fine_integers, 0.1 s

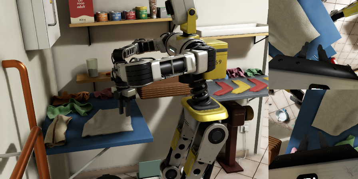R 340 -231 103, -1 0 -100, 74 67 0, 33. L 357 58 96, 0 0 -100, -61 79 0, 32. Base. Camera 452 1213 588, -12 -94 -31, -99 14 -5
34031,-23114,10263,-12727,-28672,39,3343,35714,5801,9555,-10182,29676,-13,3245,0,0,0

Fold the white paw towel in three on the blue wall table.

33893,-23145,9563,-11592,-29151,41,3343,33010,5250,9255,-12227,28893,-8,3245,4,3,1
